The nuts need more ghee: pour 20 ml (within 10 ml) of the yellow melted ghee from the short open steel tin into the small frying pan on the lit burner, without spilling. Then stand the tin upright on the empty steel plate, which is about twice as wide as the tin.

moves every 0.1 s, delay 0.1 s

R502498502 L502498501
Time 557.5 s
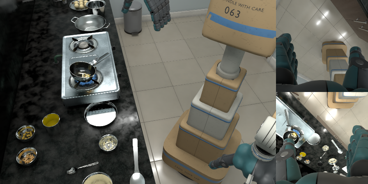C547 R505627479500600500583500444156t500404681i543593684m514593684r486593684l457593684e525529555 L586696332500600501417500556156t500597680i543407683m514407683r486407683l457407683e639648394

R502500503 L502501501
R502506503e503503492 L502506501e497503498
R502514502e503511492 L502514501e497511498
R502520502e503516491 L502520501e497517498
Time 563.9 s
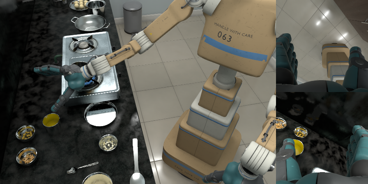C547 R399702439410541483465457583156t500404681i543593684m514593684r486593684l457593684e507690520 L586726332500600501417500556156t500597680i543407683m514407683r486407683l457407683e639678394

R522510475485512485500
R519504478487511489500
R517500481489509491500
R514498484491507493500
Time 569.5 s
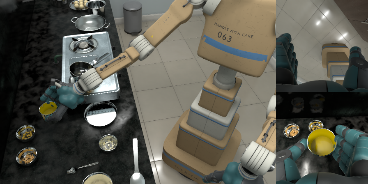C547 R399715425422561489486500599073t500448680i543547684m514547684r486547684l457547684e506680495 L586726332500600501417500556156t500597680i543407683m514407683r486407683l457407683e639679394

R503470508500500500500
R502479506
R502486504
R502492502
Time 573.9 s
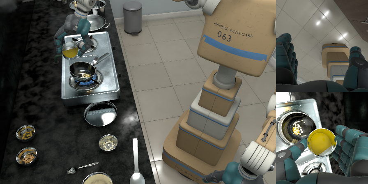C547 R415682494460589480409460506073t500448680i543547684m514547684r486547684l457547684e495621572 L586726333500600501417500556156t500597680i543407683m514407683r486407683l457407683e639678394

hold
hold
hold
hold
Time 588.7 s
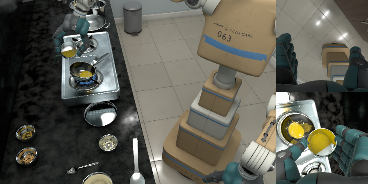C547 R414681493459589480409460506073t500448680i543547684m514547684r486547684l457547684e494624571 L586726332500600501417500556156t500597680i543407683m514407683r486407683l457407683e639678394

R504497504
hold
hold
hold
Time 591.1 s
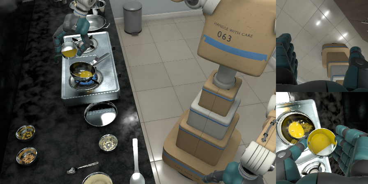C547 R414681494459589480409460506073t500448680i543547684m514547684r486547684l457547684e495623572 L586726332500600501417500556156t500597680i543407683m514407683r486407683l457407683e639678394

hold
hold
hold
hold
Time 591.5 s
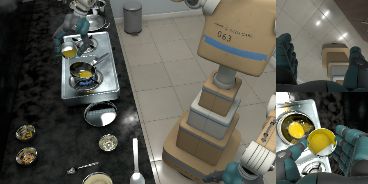C547 R414681494459589480409460506073t500448680i543547684m514547684r486547684l457547684e495623572 L586726333500600501417500556156t500597680i543407683m514407683r486407683l457407683e639678394

hold
R505497502499501500500
R506496500497502499500
R508496497494505498500
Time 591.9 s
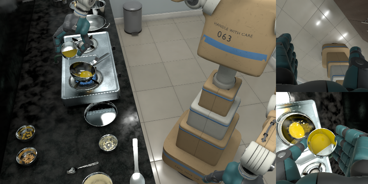C547 R414681493460589479409460509073t500448680i543547684m514547684r486547684l457547684e495622572 L586726333500600501417500556156t500597680i543407683m514407683r486407683l457407683e639678394

R511497494491507497500
R514497491490510497500
R516497488488512497500
R517497486488513497500
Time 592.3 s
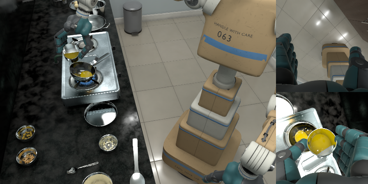C547 R419681487460587472410468528073t500448680i543547684m514547684r486547684l457547684e496616573 L586726333501600501417500556156t500597680i543407683m514407683r486407683l457407683e639678394

R518498486488514498500
R518498485488514499500
R519499484489515500500
R519499483490515501500
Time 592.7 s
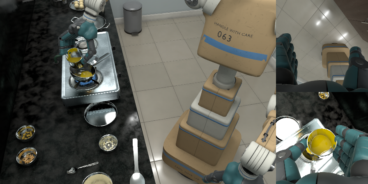C547 R424681480456583467416475549073t500448680i543547684m514547684r486547684l457547684e497613573 L586726332500600501417500556156t500597680i543407683m514407683r486407683l457407683e639678394

R519500482490515501500
R518501481490516501500
R518501480490516502500
R518502479491516502500
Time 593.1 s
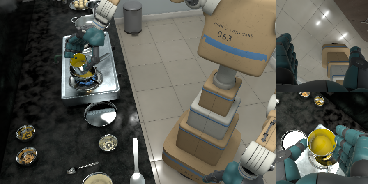C547 R432683470445577467433484573073t500448680i543547684m514547684r486547684l457547684e494635571 L586726333500600501417500556156t500597680i543407683m514407683r486407683l457407683e639678394

R518503478492517503500
R517505477493517503500
R517506477493517503500
R518508477494517504500
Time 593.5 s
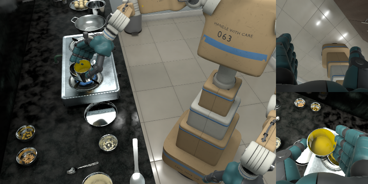C547 R439686460435571474455491589073t500448680i543547684m514547684r486547684l457547684e495667554 L586726332500600501417500556156t500597680i543407683m514407683r486407683l457407683e639678394

R518510477494518504500
R518513477495518504500
R518517477496518504500
R518523476497518504500
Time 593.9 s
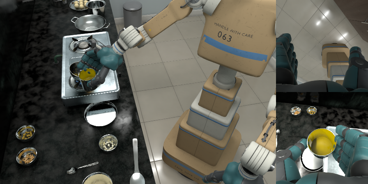C547 R445691451426566485477496597073t500448680i543547684m514547684r486547684l457547684e506689532 L586726332500600501417500556156t500597680i543407683m514407683r486407683l457407683e639678394

R517530476498518503500
R516539479499516503500
R514547483499513503500
R510552489500509502500
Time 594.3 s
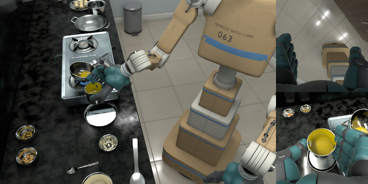C547 R452708440422563504506500600073t500448680i543547684m514547684r486547684l457547684e533706504 L586726332500600501417500556156t500597680i543407683m514407683r486407683l457407683e639678394

R505551494500505502500
R503544498
R502536500
R501528501
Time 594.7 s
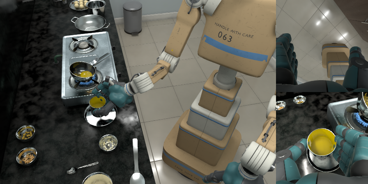C547 R453727438421561508511500599073t500448680i543547684m514547684r486547684l457547684e543710503 L586726332500600501417500556156t500597680i543407683m514407683r486407683l457407683e639678394

R500520501
R501514501
R502510501
R501507501
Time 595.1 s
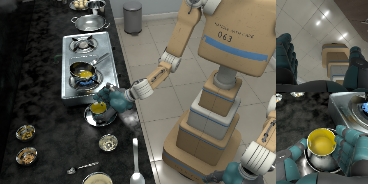C547 R453735438421561508510500599073t500448680i543547684m514547684r486547684l457547684e545711504 L586726332500600501417500556156t500597680i543407683m514407683r486407683l457407683e639678394

R501504501
hold
hold
hold
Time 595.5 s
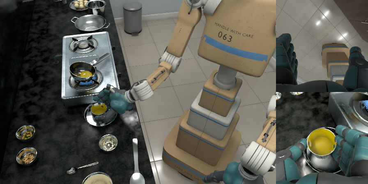C547 R453736438421561508510500600073t500448680i543547684m514547684r486547684l457547684e545711505 L586726332500600501417500556156t500597680i543407683m514407683r486407683l457407683e639678394

Rt500510500i500495500l500495500
Rt500504500i500498500m500498500r500498500l500498500
Rt500499500i500501500m500501500r500501500l500501500
hold
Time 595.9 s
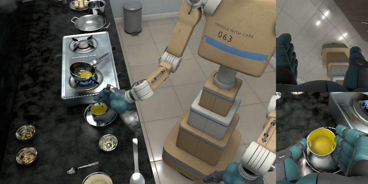C547 R453736438421561508510500600074t500447680i543547684m514547684r486547684l457547684e545711505 L586726332500600501417500556156t500597680i543407683m514407683r486407683l457407683e639678394

Rt500499500i500502500m500502500r500502500l500502500
Rt500498500i500503500m500503500r500503500l500503500
Rt500496500i500505500m500506500r500506500l500505500
Rt500491500i500509500m500510500r500509500l500509500
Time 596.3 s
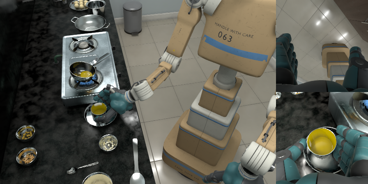C547 R453736438421561508510500600078t500446680i543550684m514550684r486550684l457550684e545711505 L586726332500600501417500556156t500597680i543407683m514407683r486407683l457407683e639678394

Rm500508500
Rt500495500m500505500
Rt500498500
R501494500
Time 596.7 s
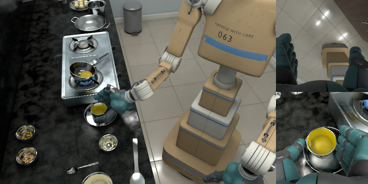C547 R453736438421561508510500600092t500439680i543557684m514557684r486557684l457557684e545711505 L586726332500600501417500556156t500597680i543407683m514407683r486407683l457407683e639678394

R502489500
R503479501
R505469501
R507458500500501500500
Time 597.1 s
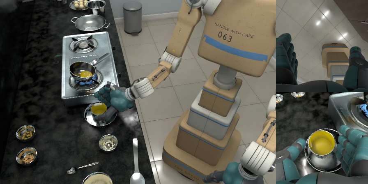C547 R454728438421561507510500600093t500439680i543558684m514558684r486558684l457558684e544711504 L586726332500600501417500556156t500597680i543407683m514407683r486407683l457407683e639678394

R510452500
R510454500
R510461500
R507472500
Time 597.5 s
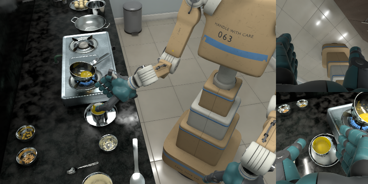C547 R458710438421561508510500599093t500439680i543558684m514558684r486558684l457558684e542708499 L586726332500600501417500556156t500597680i543407683m514407683r486407683l457407683e639678394

R505481500
R503490501500500500500
hold
hold
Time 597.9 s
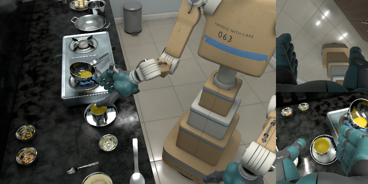C547 R460705437422561508510500599093t500439680i543558684m514558684r486558684l457558684e541707497 L586726332500600501417500556156t500597680i543407683m514407683r486407683l457407683e639678394

hold
hold
R500499500
R499499500
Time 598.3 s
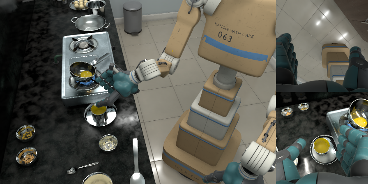C547 R460705437421561508510500599093t500439680i543558684m514558684r486558684l457558684e541707497 L586726332500600501417500556156t500597680i543407683m514407683r486407683l457407683e639678394

R499498500
hold
hold
hold
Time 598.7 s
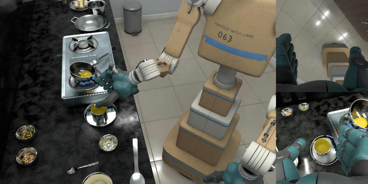C547 R459705437421561508510500599093t500439680i543558684m514558684r486558684l457558684e541707497 L586726332500600501417500556156t500597680i543407683m514407683r486407683l457407683e639678394

hold
hold
hold
hold
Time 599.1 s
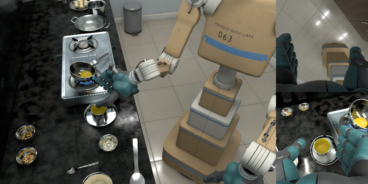C547 R459705437421561508510500599093t500439680i543558684m514558684r486558684l457558684e541707497 L586726332500600501417500556156t500597680i543407683m514407683r486407683l457407683e639678394

hold
hold
hold
hold
